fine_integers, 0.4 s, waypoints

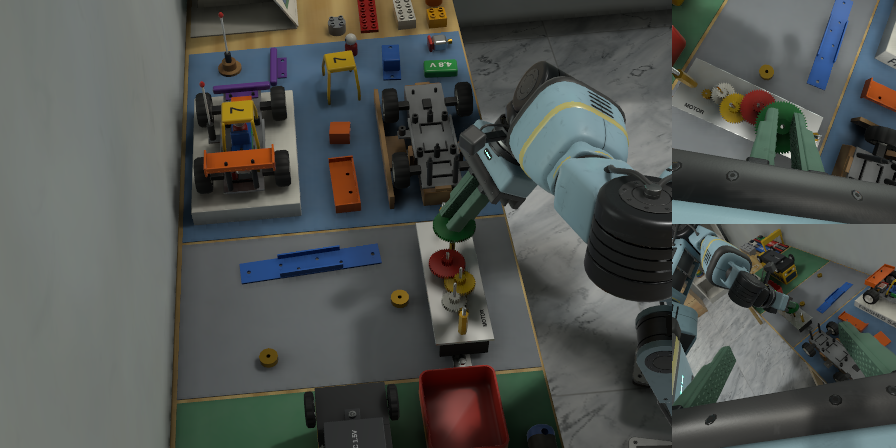R 409 -38 1157, 15 87 -48, 97 -22 -10, 110. L 466 298 891, 49 29 -82, 51 -86 0, 15. Base. Camera 373 1171 1887, 18 -63 -75, -97 -23 -5
40879,-3798,115683,-17791,-13397,-9591,11000,46624,29775,89108,-27519,-7545,-8678,1460,0,0,0

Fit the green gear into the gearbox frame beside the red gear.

40869,-3797,115699,-17789,-13398,-9596,11000,46631,29812,88812,-27538,-7545,-8668,26,3,2,0
